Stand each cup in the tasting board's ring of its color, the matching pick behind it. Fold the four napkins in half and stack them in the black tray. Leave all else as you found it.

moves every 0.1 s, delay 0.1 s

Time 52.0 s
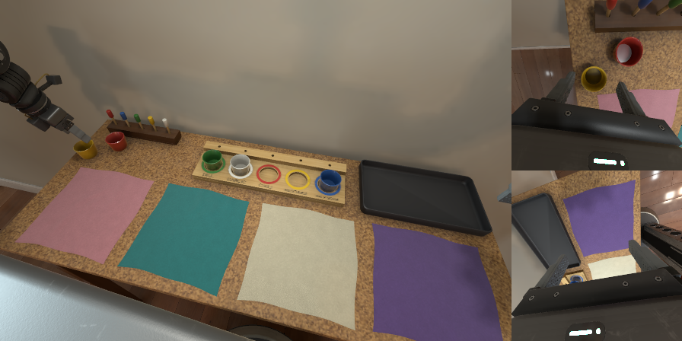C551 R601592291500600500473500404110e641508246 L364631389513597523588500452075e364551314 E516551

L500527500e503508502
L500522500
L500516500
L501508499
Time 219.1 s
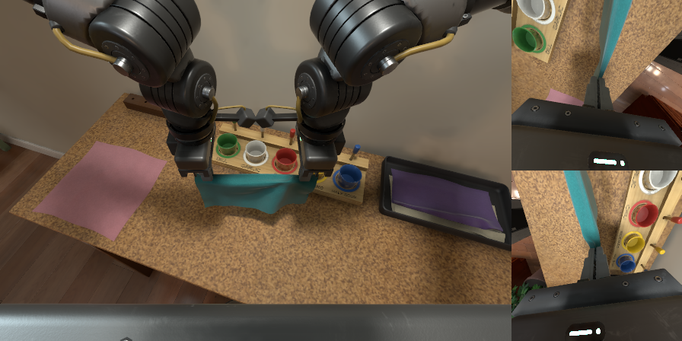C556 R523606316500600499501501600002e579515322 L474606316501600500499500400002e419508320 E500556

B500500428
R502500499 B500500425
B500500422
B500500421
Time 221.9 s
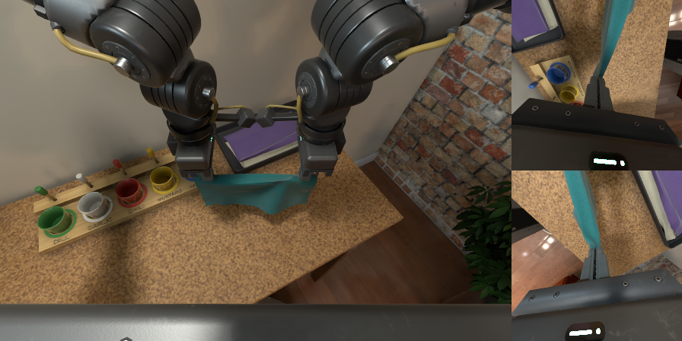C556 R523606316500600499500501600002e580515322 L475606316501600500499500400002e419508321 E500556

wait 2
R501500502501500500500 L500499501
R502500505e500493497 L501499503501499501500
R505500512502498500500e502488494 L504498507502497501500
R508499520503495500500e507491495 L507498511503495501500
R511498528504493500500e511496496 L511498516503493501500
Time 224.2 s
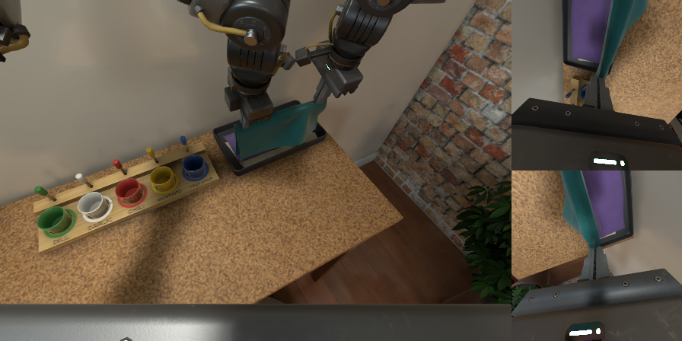C556 R537604372489597522460475588002e592518320 L493604352490597523539525412002e446509321 E500556

R490501531506499502500 L488501527505498503500e502503501
R490501532506499502500 L489502527505499503500
R490501532506499502500 L488501527505499503500
R490501531506499502500 L488501527505498503500
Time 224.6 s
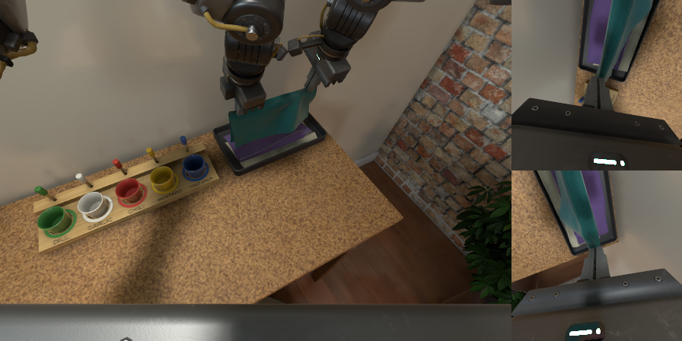C556 R533604384485595529459468586002e587521323 L489604363486595529540532414002e447511322 E500556

R489501530506500501500 L488501527505498502500
R490502529505500501500 L488503526504499502500
R491504527505500501500 L489504524504499502500
R492508523504500501500 L490508520503499502500
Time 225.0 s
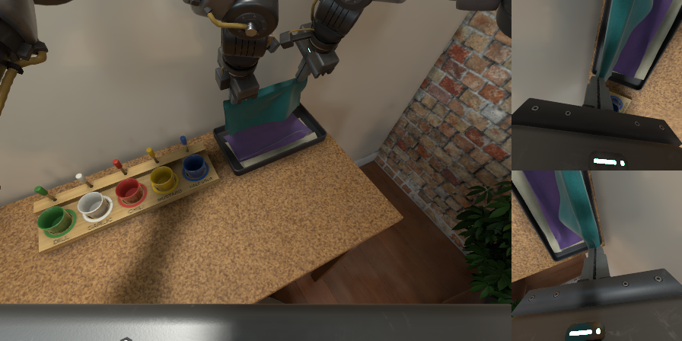C556 R528605395483592534459462583002e580525326 L485605374484592535541538417002e448514323 E500556

R494511519503500501500 L492511516503499502500
R495512514 L493512513
R496511511502501500500 L494512510501500501500
R497507508502501500500 L495508506
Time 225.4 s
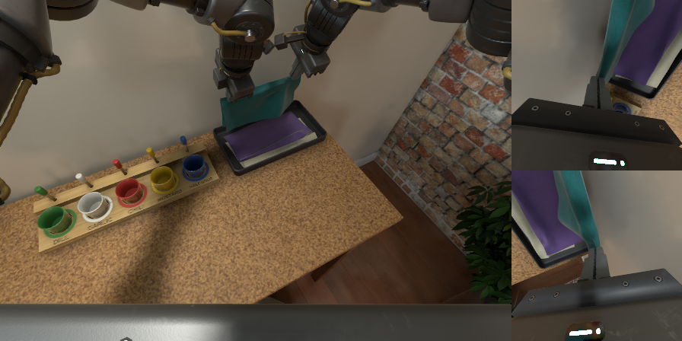C556 R526609401481591536459459582002e575530328 L482609380482591537540541418002e449518324 E500556

R499504505 L496504502
hold
hold
hold
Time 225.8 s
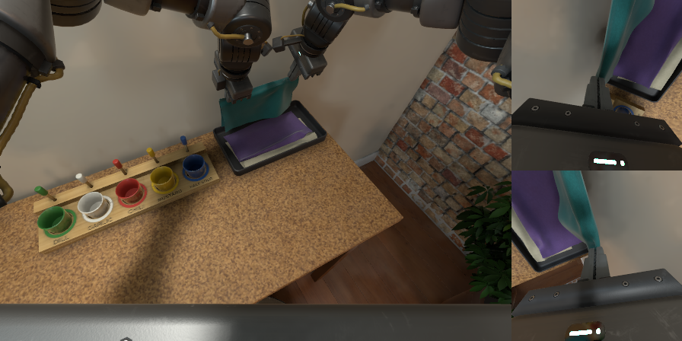C556 R525611403481591537459458581002e573532328 L481611382482591538540542419002e448520325 E500556

hold
hold
hold
hold
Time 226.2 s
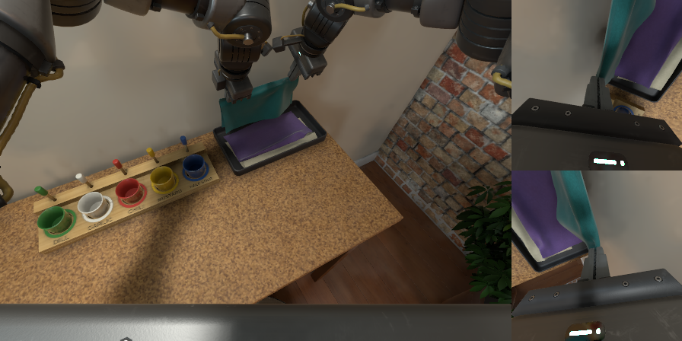C556 R525611403481591537459458581002e573532328 L481611382482591538540542419002e448520325 E500556

hold
hold
hold
hold
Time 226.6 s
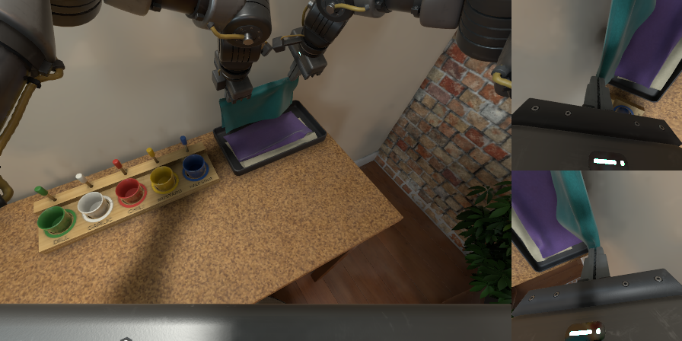C556 R525611403481591537459458581002e573532328 L481611382482591538540542419002e448520325 E500556

hold
hold
hold
hold
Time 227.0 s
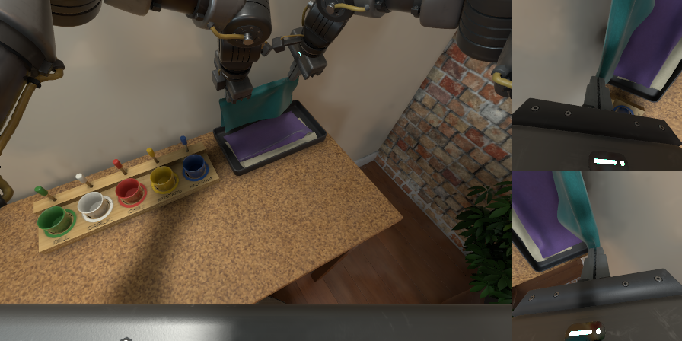C556 R525611403481591537459458581002e573532328 L481611382482591538540542419002e448520325 E500556

hold
hold
hold
R502499499 L500500498
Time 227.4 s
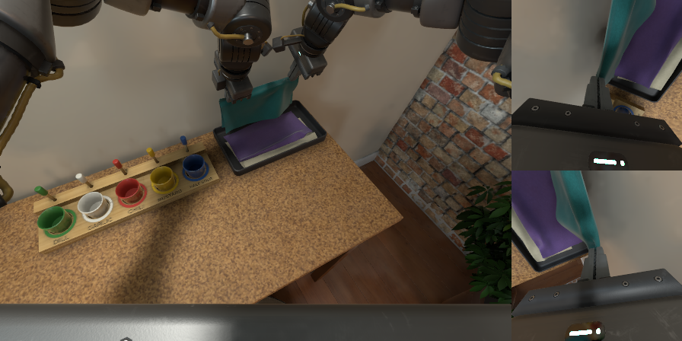C556 R525611403481591537459458581002e573532328 L481611382482591538540542419002e448520325 E500556

R503499497499501499500 L501500496499500500500e503496498
R506499492498501498500 L503499490497500499500
R508498487496500497500 L506498485495500498500
R510497482495500497500 L508497480494499498500
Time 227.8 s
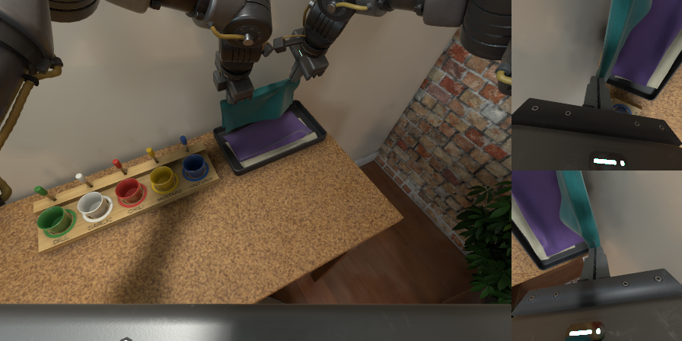C556 R526611401482592535459460582002e574531328 L482611379483592536540540418002e449519325 E500556

R511497479493501496500e503488497 L510497478493499497500
R512497478493501496500e504486496 L511498477492500497500
R512497478493501496500e504489497 L511498477492500497500
R512497478493500496500 L510497477493500497500
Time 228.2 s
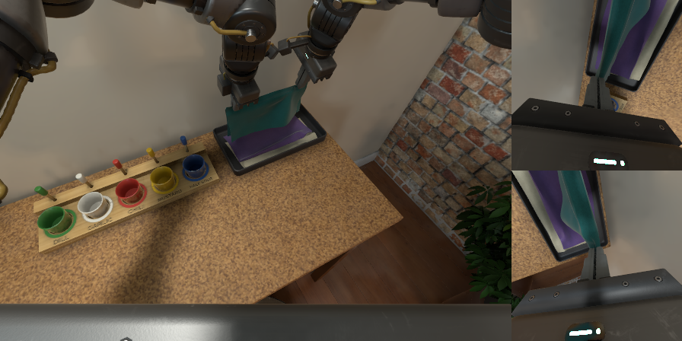C556 R530610392486595527457470585002e576527327 L487610371487595527542530414002e448517324 E500556

R511498478493500496500 L510497477493500496500
R512498479492500496500 L511498478492500496500
R512499478492501495500 L511500477491499496500
R512500478492501495500 L511501477491499496500
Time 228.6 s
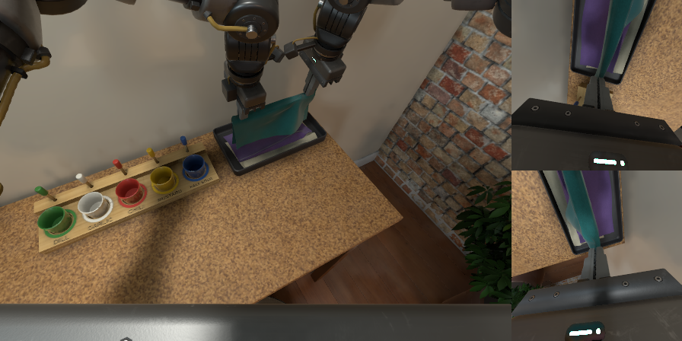C556 R534609384491598517456481588002e579524326 L491609362492598518543519412002e446516324 E500556

R511502478492500495500 L510501477491500496500
R510503481492500496500 L509502479492500496500
R509504484493500497500 L508505483493500497500
R506506490496500498500 L505507489495500498500
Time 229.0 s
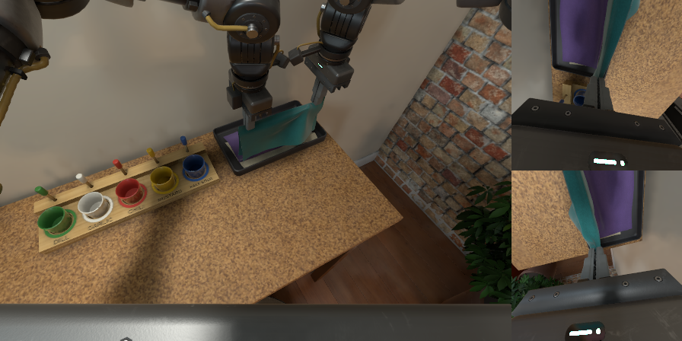C556 R538610375496600506455493589002e579523325 L495610354497600507544507411002e445518325 E500556

R504509495498500498500 L502509494497500499500
R502508499 L501507497
R500504500 L500504499
R500501500
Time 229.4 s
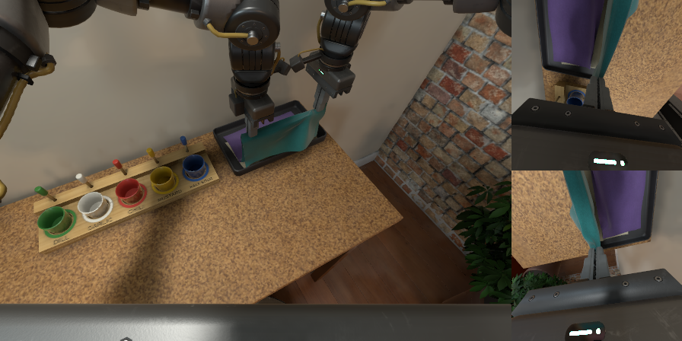C556 R540613373498600503455496589002e579524325 L496613352499600503544504410002e445520326 E500556

L499501499
hold
hold
hold
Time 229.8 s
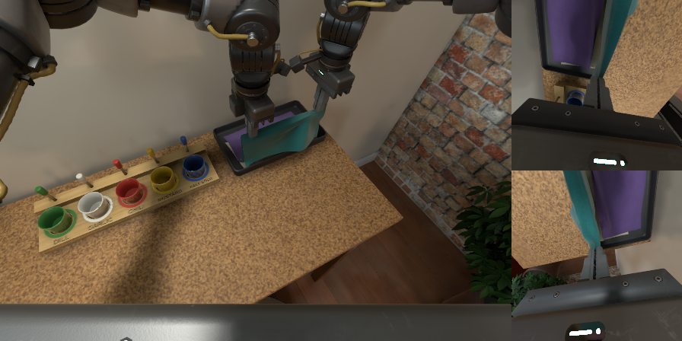C556 R540613373498600503455496589002e579525326 L496613352499600503544504410002e445521326 E500556

hold
hold
hold
hold
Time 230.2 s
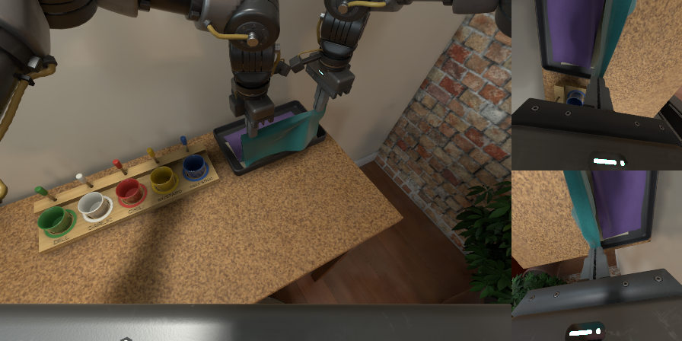C556 R540613373498600503455496589002e579525326 L496613352499600503544504410002e445521326 E500556

hold
hold
hold
hold
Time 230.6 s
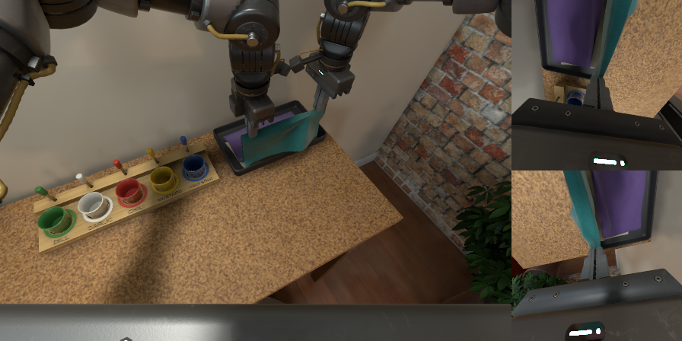C556 R540613373498600503455496589002e579525326 L496613352499600503544504410002e445521326 E500556

hold
hold
R500501501
R500503501 L499502500
R500506501 L499506500
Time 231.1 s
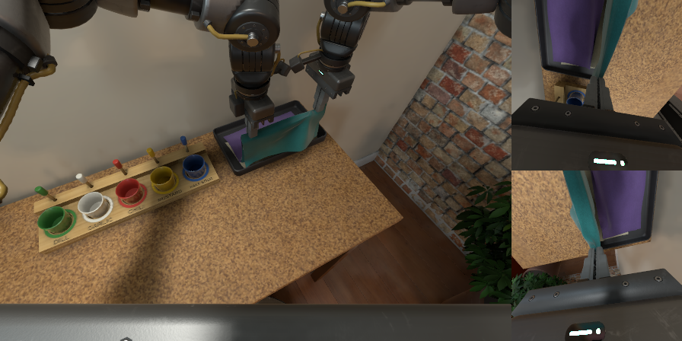C556 R539613373498600503455496589002e579525326 L496613352499600503544504410002e445521326 E500556

R500509501 L499510500
R499510503 L498510503
R498509506 L496508506e502504501
R496506510501500500500 L494506509501500501500e501501500
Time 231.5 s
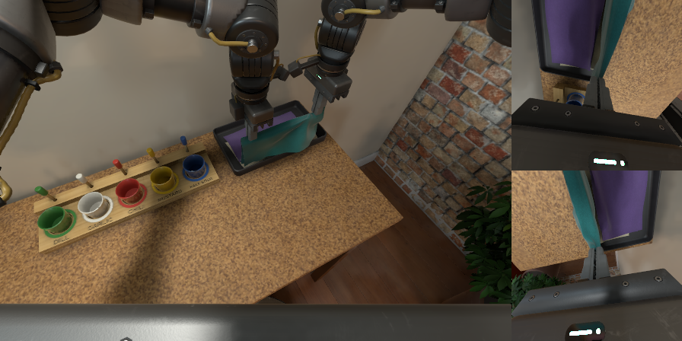C556 R539617374498600503455496589002e578527326 L496617352499600503544503410002e445523327 E500556

R494504512 L493505510e501501500
R494504512 L493504511
R494505512502500500500 L493505511501500501500
R495506512502500501500 L493506511
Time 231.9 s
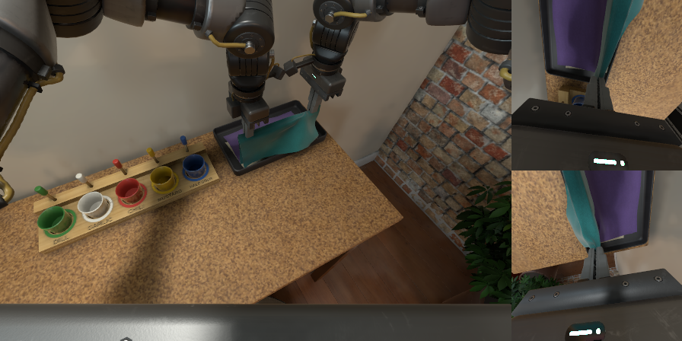C556 R537619378498600504455495589002e574529328 L494618357498600504544505410002e445523327 E500556

R495507511502500501500 L494507511502500501500
R496507511 L495508510
R495507511502501500500 L494508510502500501500
R495508510502501500500 L494508510
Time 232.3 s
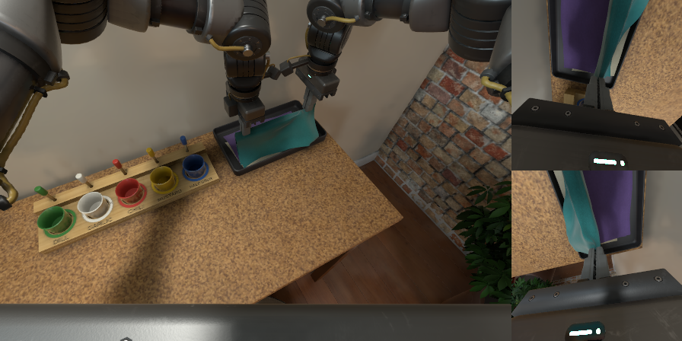C556 R535621383496600506455493589002e570532329 L492621361497600506544507411002e445526327 E500556

R495509510502500500500 L494509510501500501500
R496510510 L495510509501500501500
R496510510502500501500 L495511508
R496510509 L495510509501500501500
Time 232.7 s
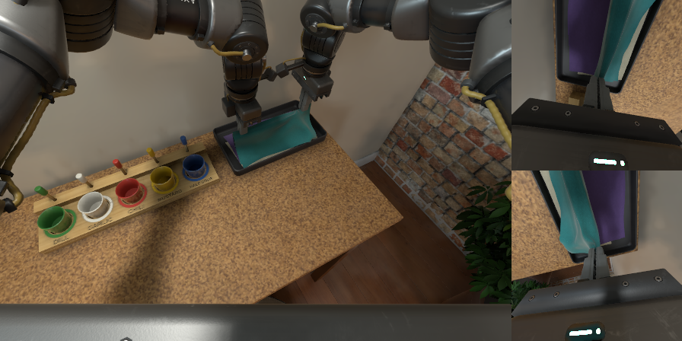C556 R533625387496600508456491589002e566536330 L490625365496600508544509411002e446529328 E500556

R496510509 L495510508501500501500
R496510509501500500500 L495510508
R495510509502500500500 L494510508501500501500
R496510509 L494510509502500501500
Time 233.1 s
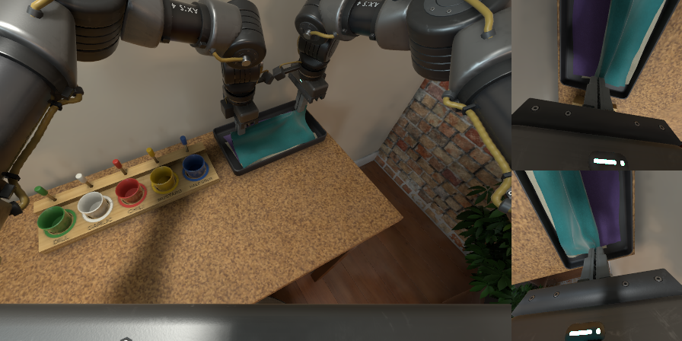C556 R531629390495599509456489589002e562540330 L488629369495599509544510411002e447532329 E500556

R496510508502500500500 L495511508
R496511508 L495511508
R497511508 L495511508501499501500
R497511508501500501500 L495511507
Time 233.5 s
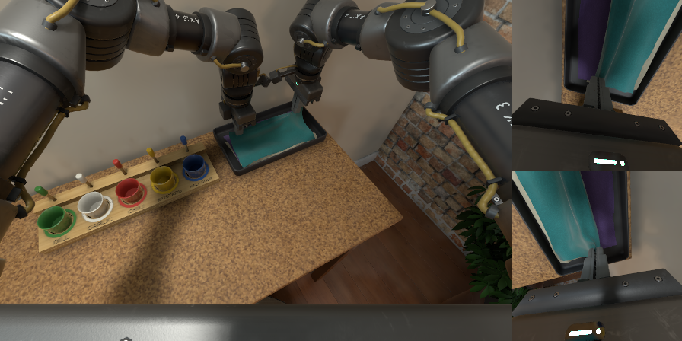C556 R529633393494599511456488589002e557545330 L486633372495599511544512411002e447536329 E500556

R497511507502500501500 L496512507501500501500
R497511508 L496512507
R497512508 L496512506502500501500e498515502
R497511507501500500500 L496511506e500512501
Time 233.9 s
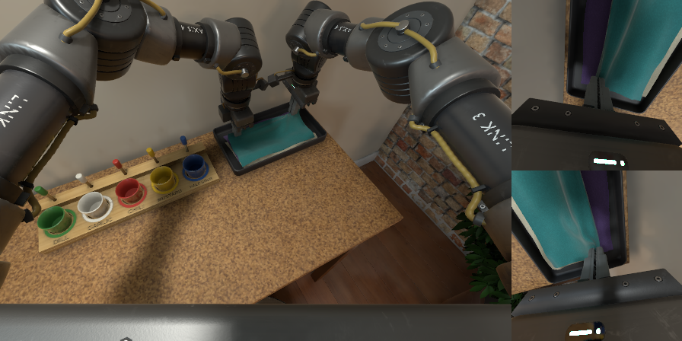C556 R528638397493599512456486589002e553550330 L485638375494599512544514411002e448540330 E500556

R497510506502500500500 L496510506e500510501
R498507504 L497507504
R500503502 L499504502
R500501501
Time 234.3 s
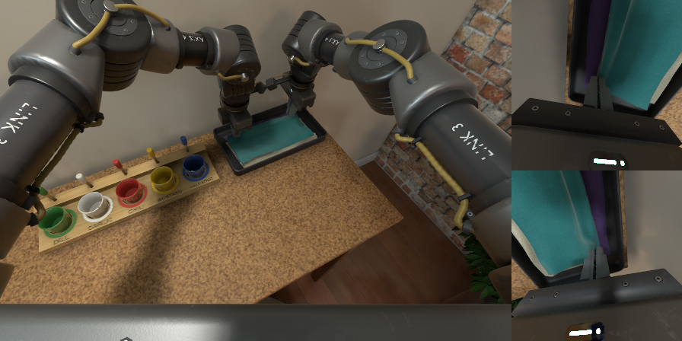C556 R527642399493599514456484588002e548555329 L484642377493599513544515411002e448544330 E500556

hold
hold
hold
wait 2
R501500500500500500520 L499500499501500500520
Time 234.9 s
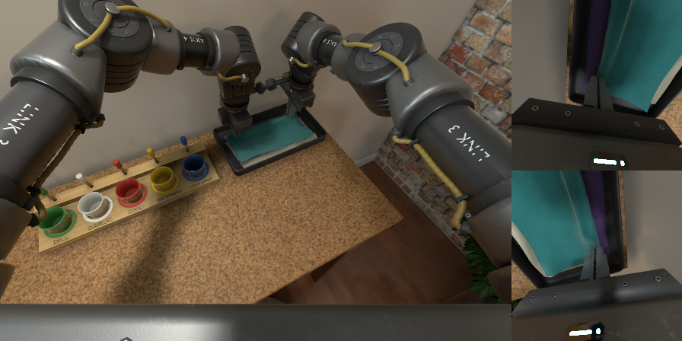C556 R527642399493599514456484588002e547556329 L484642377493599514544515411002e448545330 E500556

hold
L499499500500500500500
L501499500
hold
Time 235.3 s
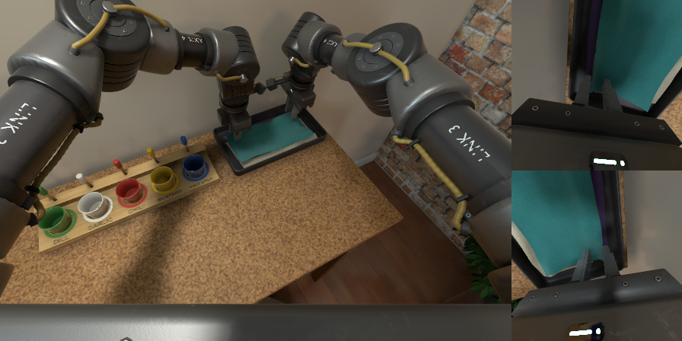C556 R527642399493599514456484588022e548556329 L483642377493599514544515411022e448545330 E500556

hold
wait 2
R500497499 L500497500
R500494499 L500494500
R501488499501500500500 L500489499501500501500
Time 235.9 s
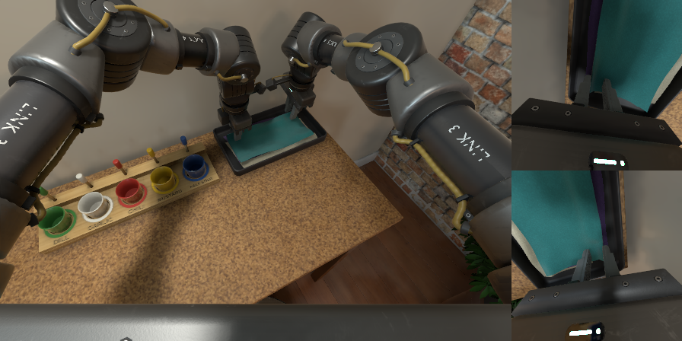C556 R527642399493599514456484588022e548556329 L483642377493599514544515411022e448544330 E500556

R501484498 L501484498
R501481497501500501500 L501481497
R502481496501500501505 L502481496501500500505
R505481492 L504481491
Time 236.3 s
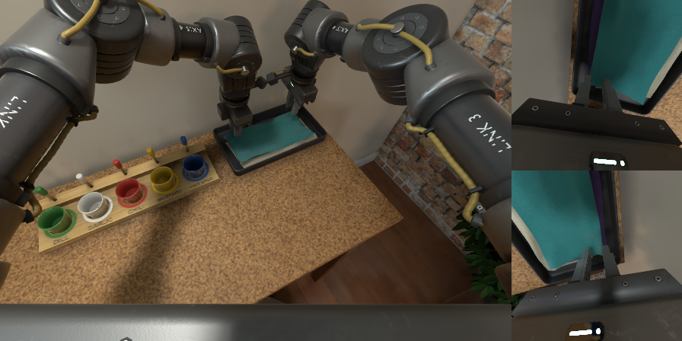C556 R527636398492599515456483588022e552550330 L484636377493599515544517412022e447540330 E500556

R507480486500500500510e528474500 L507480486500500500510
R509478482 L509479483
R509479481 L509479482
R507484485 L507484486
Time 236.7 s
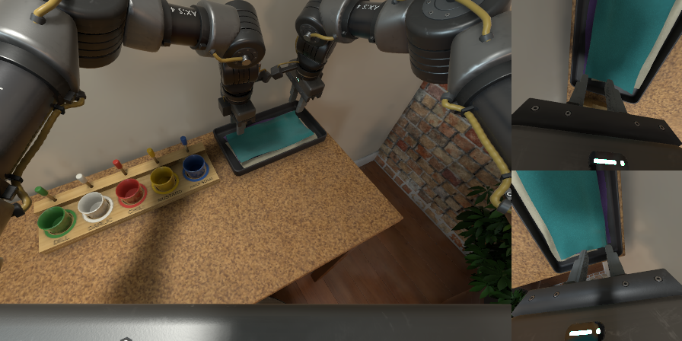C556 R530628393492598516456482588032e564540330 L486629372493599516544517412032e446534329 E500556

R504490491 L504490491
R502495496 L502496496
R500499499
hold
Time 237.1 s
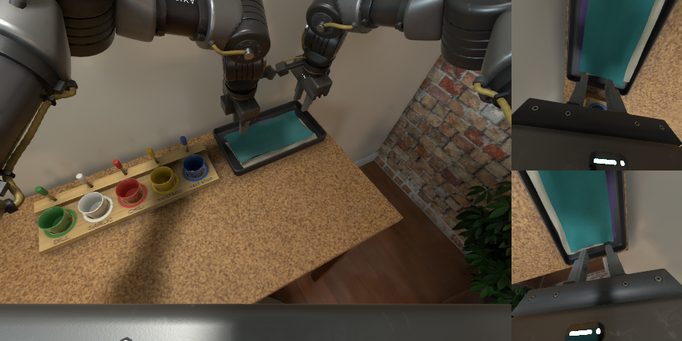C556 R532623389492598516456482588032e570535329 L488624368493598516544517412032e445530329 E500556

hold
hold
hold
R500499493499501500500 L499499495500501500500e498495499
R500498485499503499503 L497497488499502500503e493493499
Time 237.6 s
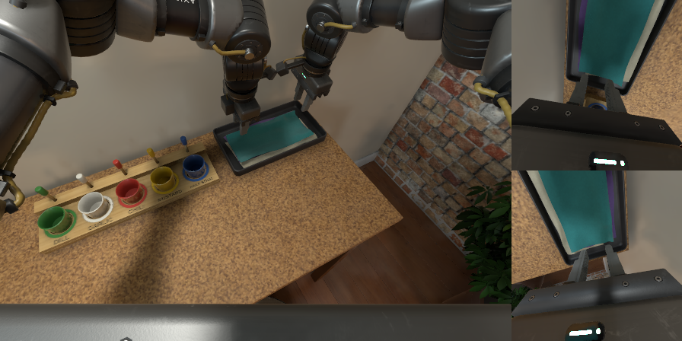C556 R532623389492598516456482588032e570536329 L488624368493599515544517412032e445530329 E500556

R500496472498505499500 L496495479498504499500e486491499
R499494462497506499504 L494494471497506498504e480489499
R499493456496507498500 L493493466496507498500e479490499
R499493454496507498500 L493493466495507499500e480492499
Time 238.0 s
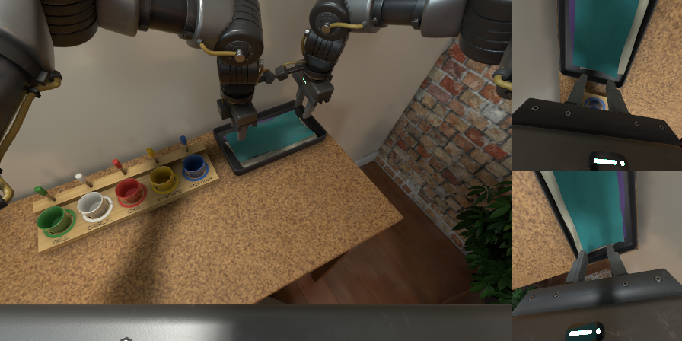C556 R531622379494599514461485591036e576533328 L487622360495599514539515409036e440526328 E500556

R497495457496508499500 L492495471496508499500e482494499
R496496461496509499500 L491497476496510499500e482493498
R494499464497511499500 L489498482497511499500
R492500467497512499503 L486500488498512500500
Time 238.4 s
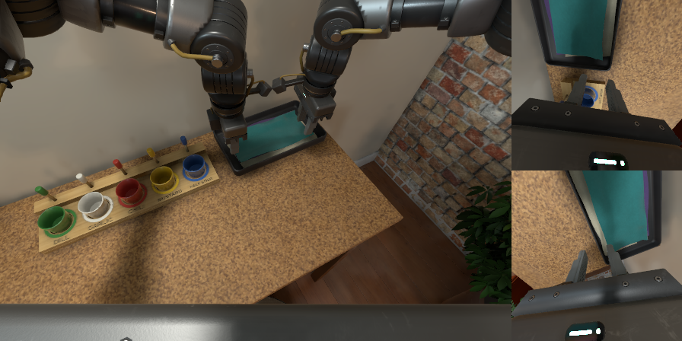C556 R530620362497600509472490595036e581530327 L484620348497600509528509405036e432523328 E500556

R490501469498513500500e495496500 L486500491498513500500
R489501470498513500500e492488499 L486501492498513500500
R489501470498513500500e491489499 L487501492498513500500
R489500469498513500500 L487501492498513500503
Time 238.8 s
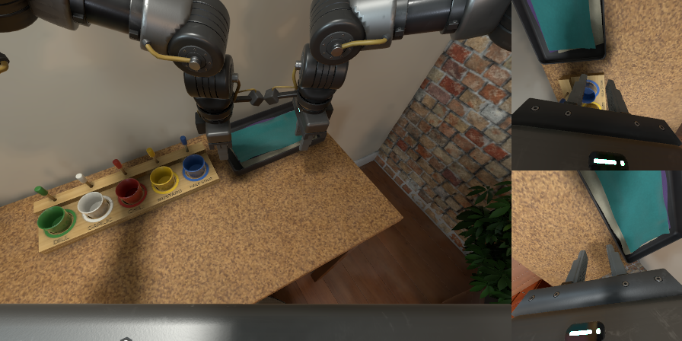C556 R527620349499600507489493599036e580528326 L478620344499600507511507401036e426522327 E500556

R488501469498513500500 L488500492498513500500
R488501470498513500500 L488500492499513500500
R487501470498513500500 L489501492499513500500
R486501470498513500500e485495501 L489501492498513500500
